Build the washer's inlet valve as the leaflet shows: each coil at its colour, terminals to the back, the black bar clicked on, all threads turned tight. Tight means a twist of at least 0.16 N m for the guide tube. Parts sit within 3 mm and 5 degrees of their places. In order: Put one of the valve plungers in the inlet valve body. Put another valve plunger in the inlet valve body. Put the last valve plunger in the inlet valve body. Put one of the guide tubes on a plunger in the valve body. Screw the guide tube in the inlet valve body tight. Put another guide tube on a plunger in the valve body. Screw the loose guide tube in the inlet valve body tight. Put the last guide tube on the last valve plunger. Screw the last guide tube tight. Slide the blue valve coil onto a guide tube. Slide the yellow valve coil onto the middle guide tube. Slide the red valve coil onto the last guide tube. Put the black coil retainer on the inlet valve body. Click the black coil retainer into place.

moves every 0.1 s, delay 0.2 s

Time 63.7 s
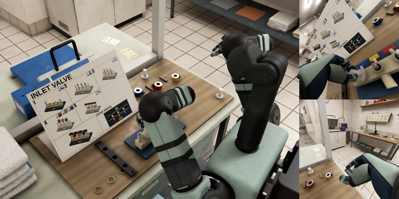C543 R568698535433571521530500596014t513521605i513558606m505537562r492534555e565636451 L498735464500600500584500446012t513472605i521450606m505446605r492466555e501651399

L500501497500549499500t500486495i499507498r500500497
L499501497500550499500
L499500498500550499500t499487496r500500498
L499501499500550499500r500500498
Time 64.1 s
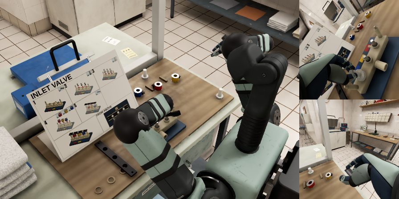C543 R568698535433571521530499596014t513521605i513558606m505536562r492534555e565636451 L498735464500600500528499404009t515471604i521451605m505447605r492466552e484654382

L499501499501549499500
L499500499501549499500t498487495r500500498
L499500499500550500500
L499500500500550500500r500499498
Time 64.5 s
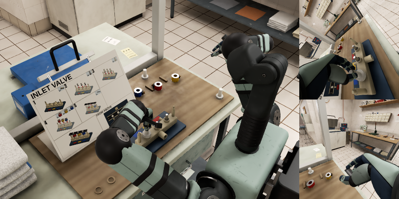C543 R568698535433571521530499596014t513521605i513558606m505536562r492534555e565636451 L497735464500600500465500406009t515471604i521451605m505447604r492466550e477660377

L499500500500550499500
L499500500500549499500
L499500501500550500500
L499500501500550500500t497487495r500499499
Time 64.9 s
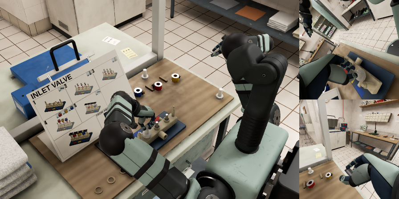C543 R568698535433571521530499595014t513521605i513558606m505537562r492534555e565636451 L497735464500600500407500463009t515471604i521451605m505447605r492465548e480664389

L499499501500548500500
L499499500500539500500
L500499500500528500500
L500499500500516500500
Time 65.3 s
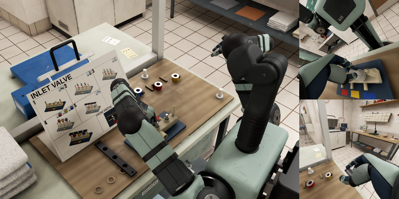C543 R568698535433571521530499595014t513521605i513558606m505536562r492534555e565636451 L496736464500600500403500524009t514471604i521451606m505447605r492464547e488666403

hold
Lt497488496r500499500
hold
Lt498491497i498505498m500506498
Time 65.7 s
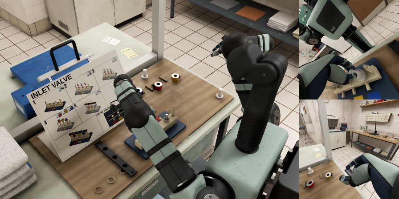C543 R568698535433571521530499596014t513521605i513558606m505537562r492534555e565636451 L496736464501600500410501543009t514470604i521451605m506446605r492464547e493669408

L500499500500501501500t500497499i499502499m500502499r500501500
Lt501500500i500499500m500499500
L500499500500499500500t500501500
L501499499500493500500
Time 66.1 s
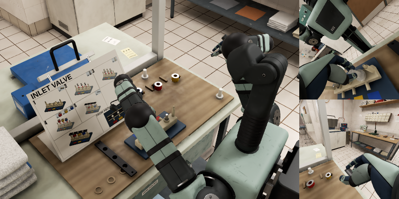C543 R568698535433571521530499596014t513521605i513558606m505536562r492534555e565636451 L496736464500600500410500544011t514471604i521449606m506445605r492464547e493668409

L501500499500476500500t499501500i500499500m500499500
L501500498500458500500t499503500i500497500m500497500
L501500498500450501500t499506500i500493499m500495500r500501502
L501499498500449501500t499506500i499493499m500497500r500501504e470496456
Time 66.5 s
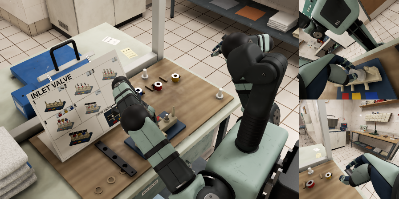C543 R568698535433571521530500596014t513521605i513558606m505536562r492534555e565636451 L496736464500600500401500510015t514473604i521447606m506444605r492465547e487666401

L502499498501449500500i499496500m500499500r500502505
L501500498500449500500i499499500m500501500r500501505
L501499499500448501500i500501500m500502500r500500504
L502499500500448501500i500501500
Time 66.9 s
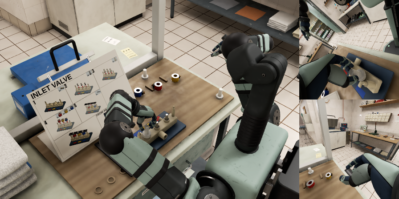C543 R568698535433571521530499596014t513521605i513558606m505537562r492534555e565636451 L497736464501600499422500438025t513479604i520441605m506441605r492467552e476665383

L502499500501448501500r500500502
L502499500501448501500r500500501
L501499500500448501500
L501499500500448501500e526482526
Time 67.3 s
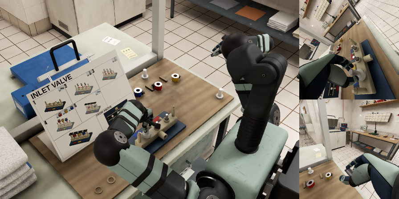C543 R568698535433571521530499596014t513521605i513558606m505536562r492534555e565636451 L497736464500600500479500402024t513479604i520442605m506442605r492466555e476661376

L502499501501448501500
L501499501501449501500t500499500i500502500m500501500
L501499501500448501500t500496500i500505500m500505500
L501499500500451500500
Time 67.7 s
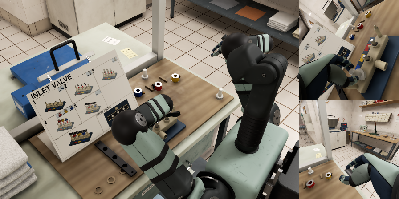C543 R568698535433571521530499595014t513521605i513558606m505536562r492534555e565636451 L497736464500600500561500421024t513479604i520442605m506443605r492466555e492652391

L501499499501468500500t500496500i500505500m500505500
L500499499500487501500t500497500i500505500m499500500
L500500498500498500500t499497500i500505500
L501500497500505500500t499497500i500505500
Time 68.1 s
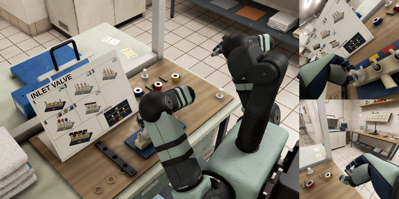C543 R569698536433571521530500595014t513521605i513558606m505537562r492534555e565636451 L498736464500600500591500458015t513475604i520448605m506446606r492466555e503651401

L501500498500522500500t500499499i499502499m500502499
L500501498499539499500t500495498i499504498m500504498r500500499e464500469
L500501497499547499500t501491497i498505498m500506498r500500497
L500500497500550499500t501489497i499507498m500507498
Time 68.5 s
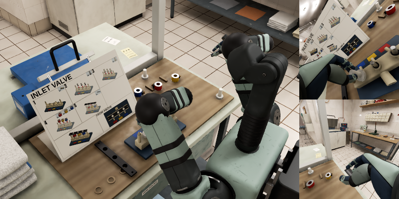C543 R569698535433571521530500596014t513521605i513558606m505536562r492534555e565636450 L498736464500600500580500440012t513473604i520450606m505446605r492466555e501651399

L500500497501550499500t499489496
L500500498500550499500i499507497r500500498e463523467
L500500498500549499500t498490497r500500498
L499500499500549499500r500500498
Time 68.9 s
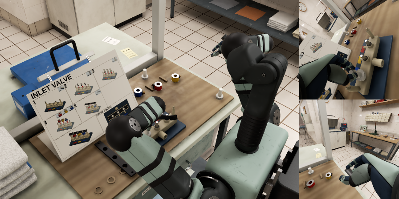C543 R568698535433571521530499596014t513521605i513558606m505536562r492534555e565636451 L497736464500600500510500400009t515471603i520451605m505448605r492466552e480657379

L499500499500550499500
L499500499500550499500t497489496r500500498
L499500499500550499500
L499500500500550499500
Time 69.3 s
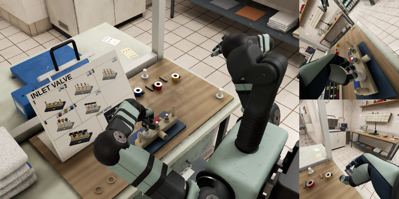C543 R568698535433571521530499596014t513521605i513558606m505537562r492534555e565636451 L497736464500600500440500420009t515471604i520451605m505448605r492466550e475663379

L499500500500549499500r500499498
L499499500500549500500
L499499500500549500500
L499499500500548500500
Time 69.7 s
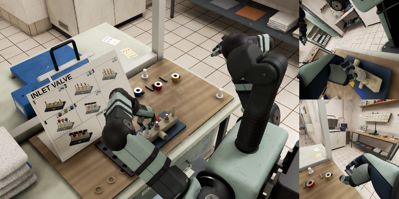C543 R568698535433571521530499595014t513521605i513558606m505536562r492534555e565636451 L497736464500600500404500472009t515471604i520451605m505448605r492466548e479664389

L499499500500539500500t496490497r500499499
L499499500500528500500
L499499499500515500500
hold
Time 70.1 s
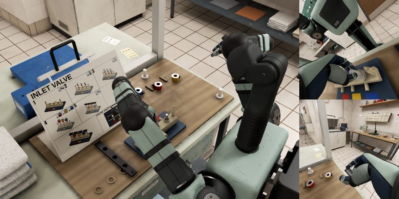C543 R568698535433571521530499595014t513521605i513558606m505536562r492534555e565636451 L496736464500600500406500534010t515471604i520450605m505448605r492465547e491667405

L500499500500501501500
hold
Lt498493498i499505499m500505498
L500499500500501500500t499498499i500502499m500502499
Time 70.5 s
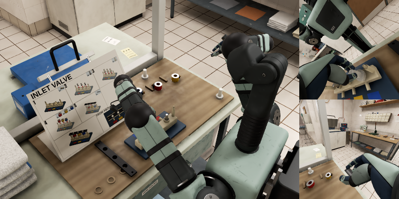C543 R568698535433571521530499596014t513521605i513558606m505536562r492534555e565636451 L496736464500600500410500543010t514471604i520450605m505447605r492464547e493668408

Lt500501500i500499500m500499500
L500499499500499501500
L500499499500493501500t499501500m500499500
L501499499500475500500t499501500i500499500
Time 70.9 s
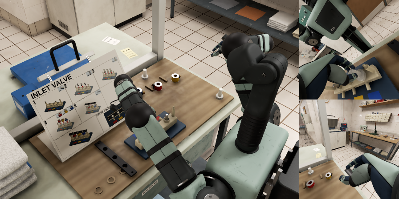C543 R568698535433571521530499596014t513521605i513558606m505537562r492534555e565636451 L496736464500600500410500543013t514472604i521448605m505445605r492464547e493668409

L501500498500458500500t499503500i500497500m500497500
L501500498500450500500t500504500i499496499
L501499498500449500500m500498500e469498457
L502499498500449500500t500502500i500497500r500501502
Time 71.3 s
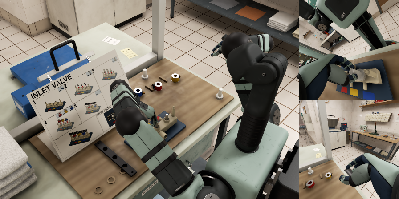C543 R568698535433571521530499596014t513521605i513558606m505537562r492534555e565636451 L496736464500600500400500491018t514475604i521446605m505443605r492464547e484665397

L502500498500449501500t499502501r500501504
L502499499500448501500i500499501r500500505
L501499500501448501500t499502500r500501505
L501499500501448501500r500501504e500493487
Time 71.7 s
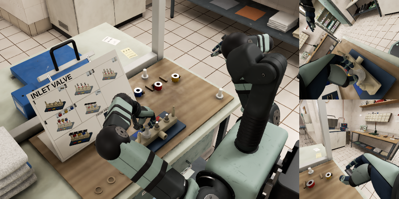C543 R568698535433571521530499596014t513521605i513558606m505536562r492534555e565636451 L497736464500600499436499423023t513478605i521443605m505443605r492465550e475664380

L501499500500448501500m501500500r500501503
L501499500500448500500r500500502
L502499501501448501500
L502499501501448501500r500500501
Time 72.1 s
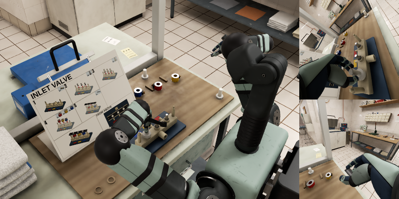C543 R568698535433571521530499596014t513521605i513558606m505537562r492534555e565636451 L497736464500600499508499400024t513479604i520443606m505443605r492466554e479658379

L502498500500449501500t500499500i500503500m500502500e541486543
L501498500500448501500t500496500i500506500m500505500
L501499500500451501500i500506500m500505500
L501500500501468501500t500496501i500506500m500505500e535498526
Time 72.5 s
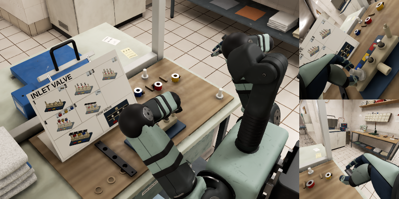C543 R568698535433571521530499595014t513521605i513558606m505536562r492534555e565636451 L498736464500600500569500427022t513478604i520444606m506444605r492466555e491652391

L501500499500487500500t500497501i500505500m500501500
Lt500496500i499501499
L500500497500505500500t500494499
L500500498500522500500t500498499i499503499m500502499
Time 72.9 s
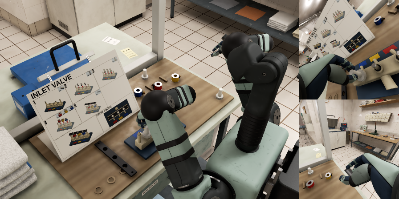C543 R568698535433571521530500596014t513521605i513558606m505537562r492534555e565636451 L498736464500600500591500459014t513474605i521450606m506446606r492466555e505651402

L500500498500539499500t500494498i499507499m499505498r500500499
L500501497500548499500t500489496i499510497m499507497r500500497
L499501497500550499500i499508498
L500500497500549499500t499488496i499508497
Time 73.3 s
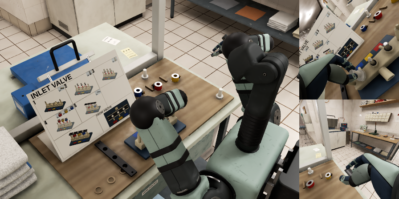C543 R569698535433571521530500596014t513521605i513558606m505536562r492534555e565636451 L498736464500600500568500426011t514472604i520450606m505447605r492466555e498650395

L500501497500549499500t498487496m500507498r500500498
L499501498500550499500i498508497m500507497r500500498
L499500499500550500500r500500498
L498500499501549500500r500500498
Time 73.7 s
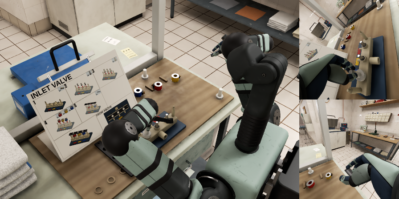C543 R568698535433571521530499596014t513521605i513558606m505536562r492534555e565636451 L497736464500600500501500400009t515471604i521452605m505448605r492466552e481656379

L498500499500550499500r500500498
L498500500500550499500
L498500500500549499500t497487496r500499498
L498500500500549499500
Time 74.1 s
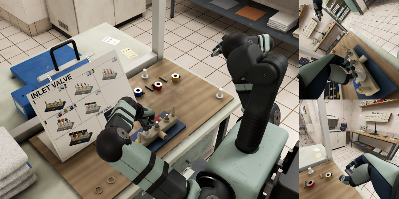C543 R568698535433571521530499596014t513521605i513558606m505537562r492534555e565636451 L497736464500600500433500426009t515471604i520452605m505448605r492466549e477661379

L498500501500549500500
L498500501500549500500
L499499501500548500500t496487495r500499499
L499499501500540500500
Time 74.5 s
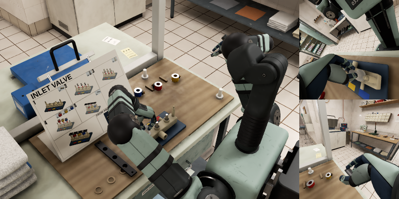C543 R568698535433571521530499595014t513521605i513558606m505536562r492534555e565636451 L496736464500600500400500499009t515471604i520451605m505447605r492465548e485665398

L500499500500528500500
L500499500500515500500
hold
hold
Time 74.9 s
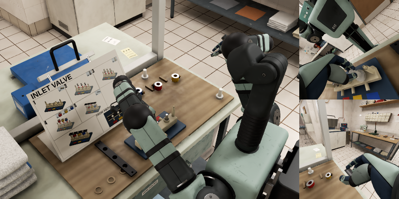C543 R568698535433571521530499596014t513521605i513558606m505537562r492534555e565636451 L496736464501600500409501542009t514470604i520451605m505447605r492464547e492669408

L501499500500501501500t497491497i499506498m500507498
Lt499497499i500502499m500502499
Lt500501500i500499500m500499500
L500499500500494500500
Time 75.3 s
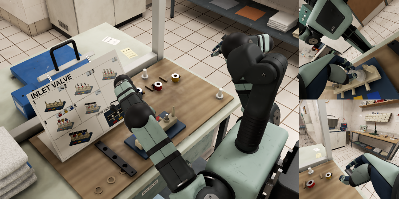C543 R568698535433571521530499596014t513521605i513558606m505537562r492534555e565636451 L496736464500600499410500543009t514471604i521451605m505446605r492464547e493669409

L501499499500475500500i499499500m500499500
L501500499501458500500t499501500m500499500
L501499498501450501500t499503500i499497500m500497500
L501499498500448501500t500507500i499493499m500495500r500501502e472494457
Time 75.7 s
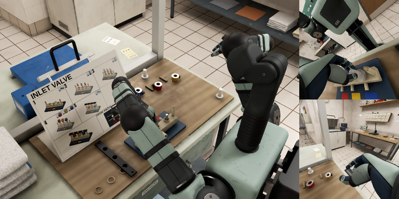C543 R568698535433571521530500596014t513521605i513558606m505536562r492534555e565636451 L496736464500600500401500510014t514473604i521448606m505445605r492464547e487666401

L502499499500448500500t499506500i499492499m500497500r500501504
L502500499500449500500i500495500r500500505
L501500499500449501500i500499500m500501500r500501505
L501500499500448501500i500501500r500501504
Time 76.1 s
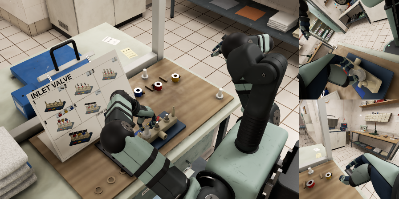C543 R568698535433571521530499596014t513521605i513558606m505536562r492534555e565636451 L497736464500600499422500438025t513479604i520441605m505441605r492465550e477663383

L502499500501448501500r500501503e501492487
L502499500501448501500i500501500r500500502
L501499500501448501500
L501498501501448501500
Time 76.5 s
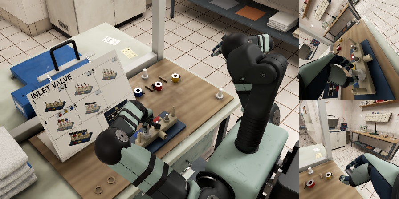C543 R568698535433571521530499596014t513521605i513558606m505536562r492534555e565636451 L497736463500600499489499401025t513479604i520442605m505442605r492466555e478659377

L501499501500448501500
L501499500500448500500t500498500i500501500m501502500
L501498501501448501500t500495500i500505500m501505500e544495544
L501499500500451501500m500505500
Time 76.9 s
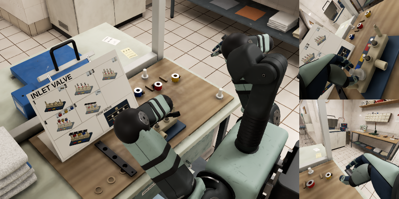C543 R568698535433571521530499595014t513521605i513558606m505536562r492534555e565636451 L497736464500600500554500416024t513479604i520442605m505442605r492466555e488652386

L501500499500468500500t500496500i500505500m500506500
L501499499500487500500t500496500i500505500m500506500
L500499498500498500500t500496500i500505500m500501499
L501500498500505500500t500501500
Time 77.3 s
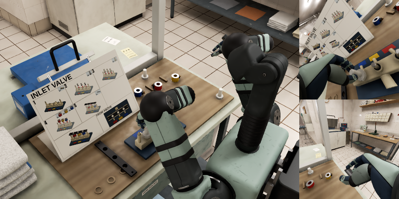C543 R569698536433571521530500595014t513521605i513558606m505537562r492534555e565636451 L498736464500600500591500458015t513474604i520447605m505447606r492466555e504651401

L501501498500522500500t500495498i499502499m499505498
L501501498500540500500t501490497i499504498m499508498r500500497
L500500497500548499500i499505498m500507498
L500500497500549499500e454512460
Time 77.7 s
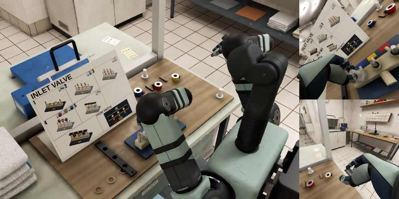C543 R569698535433571521530500596014t513521605i513558606m505537562r492534555e565636450 L498736464500600500580500440012t513473604i520449606m505448605r492466555e502651399

L500501498500549499500t498491497i499506498m500506497r500500498
L501501498500549499500t498489496m500507497r500500498
L501500498500549499500t498488496i498507498m500507497r500500498
L500500499500549500500t498488496r500500498
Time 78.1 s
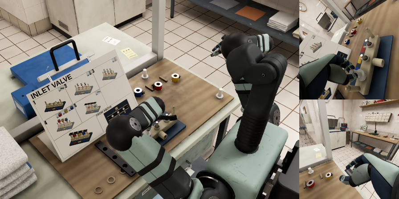C543 R568698535433571521530499596014t513521605i513558606m505536562r492534555e565636451 L497736464500600500510500400010t515472604i520449605m505449605r492466551e481656379

L500500499500550500500m500508497r500500498
L500500499500550500500t498488496r500500498
L499500499500549499500
L499500499500549499500
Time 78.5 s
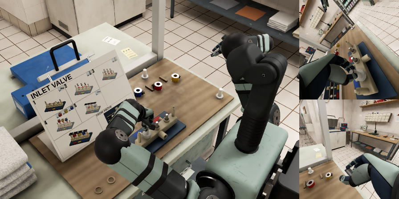C543 R568698535433571521530499596014t513521605i513558606m505537562r492534555e565636451 L497736464500600500440500420010t514472604i519449605m505449605r492466549e476662379

L499500499500549500500t497488496r500499499
L499500499500549500500
L499500500500549500500
L499499500500547500500
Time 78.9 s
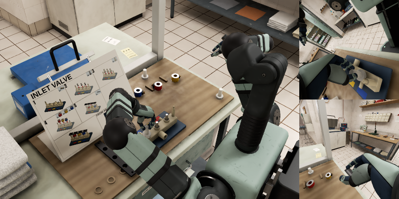C543 R568698535433571521530499595014t513521605i513558606m505536562r492534555e565636451 L497736464500600500402500482010t514472604i519449606m505449605r492465548e482665394

L499499499500539500500t497488496r500499499
L499499499500528501500
L499499499500514501500
hold
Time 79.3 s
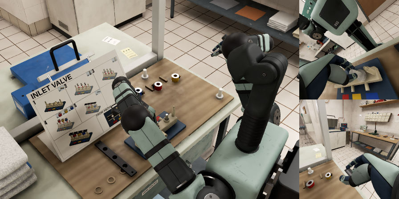C543 R568698535433571521530500595014t513521605i513558606m505536562r492534555e565636451 L496736464501600500408501539010t514472604i519449606m505448606r492464547e492668408

L499499499500500500500
hold
hold
L500499499500500501500t498492497i500505498m500507497
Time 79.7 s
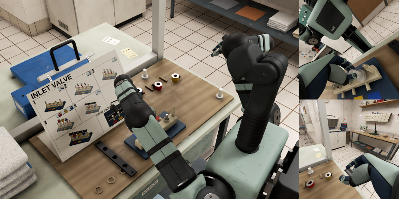C543 R568698535433571521530499596014t513521605i513558606m505537562r492534555e565636451 L496736464501600500410501543010t513471604i519449606m505448606r492464547e493669409

Lt499497499i500502499m500502499
L499499499500498501500t500501500i500499500m500499500
L499499499501493501500
L500499499501475500500t500501500i499499500
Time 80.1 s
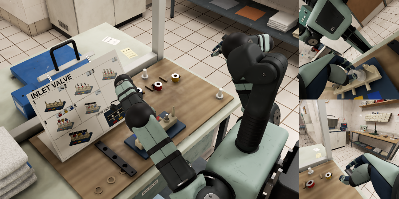C543 R568698535433571521530499596014t513521605i513558606m505536562r492534555e565636451 L496736464500600499410501543012t513472604i520448606m505447606r492464547e493669409

L501500498500457500500t500501500m500500499
L501500498500450500500t500503500i499498500m500498500
L501500498500448501500t500505500i500495499m500495499r500501502e471496457
L502499499500448501500i500494499r500501504
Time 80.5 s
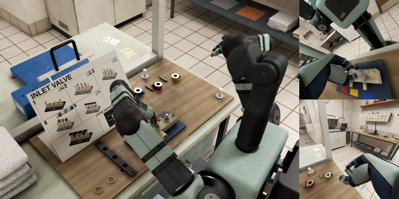C543 R568698535433571521530499596014t513521605i513558606m505537562r492534555e565636451 L496736464500600500400500501015t513473604i519446606m505446606r492464547e487666401

L502499498500449501500i500497500m500498500r500501504
L502499499501449500500t500502500r500501505
L502500499501449500500i501501500m500501500r500501505
L501499499500448501500e501491488
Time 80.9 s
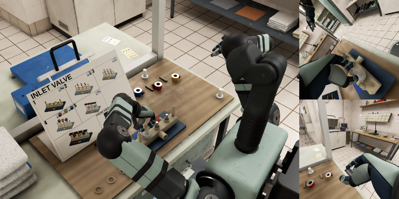C543 R568698535433571521530499596014t513521605i513558606m505536562r492534555e565636451 L497736464500600499428499430024t513478604i519441605m505441605r492465550e477664383

L501499500500448501500
L502499501501448501500r500500501
L502499501500448501500
L501499500500448501500
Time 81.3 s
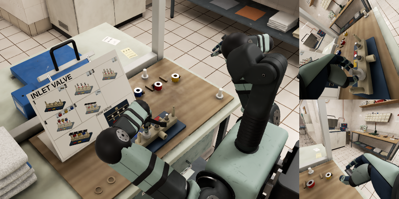C543 R568698535433571521530499596014t513521605i513558606m505537562r492534555e565636451 L497736464500600499498499400024t513479604i520442605m505442605r492466555e477660377

L501499500501448501500i500501500m500501500e541487542
L501499501501448501500t500496500i500504500m500505500
L501499501500451501500
L501499500500468500500i500504500m500505500
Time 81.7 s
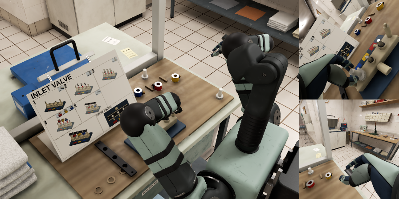C543 R568698535433571521530499595014t513521605i513558606m505537562r492534555e565636451 L497736464500600500576500435022t513478604i520443605m505444605r492466555e497651396

L501499499500487500500t500497500i500504500m500505500
L500500497500498500500t500497500i500504500m500500499
L500500497500505500500t500497500i500504500m500500499
L501500498500522500500t500501500i499501500m500501499
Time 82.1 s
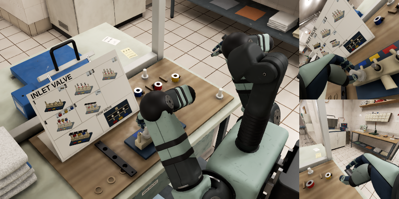C543 R568698535433571521530500596014t513521605i513558606m505537562r492534555e565636451 L498736464500600500591500459014t513474604i520448605m505447606r492466555e504652402

L501500498500539500500t500496499i499502499m500504499
L500500497500548499500t500492497i499504498m500507498r500500498e455506460
L500501497500549499500t500489497i499506498m500507498
L500501498500549499500t500492497i499505498r500500497
